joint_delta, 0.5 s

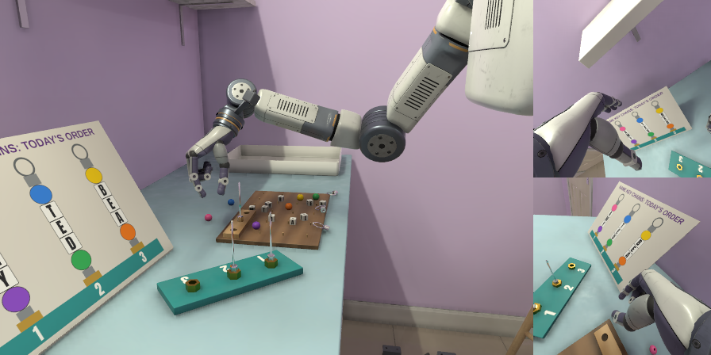R joints 26 24 -8 85 60 -82 -22, 570 -216 118, -20 28 -94, 80 59 1, 12, tips 15 27 125, 15 66 126, 7 43 74, -10 40 66, -21 39 59. L joints 101 10 -71 77 62 -97 61, 625 -19 495, 0 0 -100, -100 0 0, 96, tips 15 12 123, 21 -106 124, 4 -106 125, -13 -107 122, -28 -104 102. Torso joints 790. Camera 281 565 364, 21 -94 -26, -98 -21 -2

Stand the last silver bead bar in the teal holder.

R468558581423547509411501t500500500i500500500m500500500r500501500l500500500 L500501500501500500500500
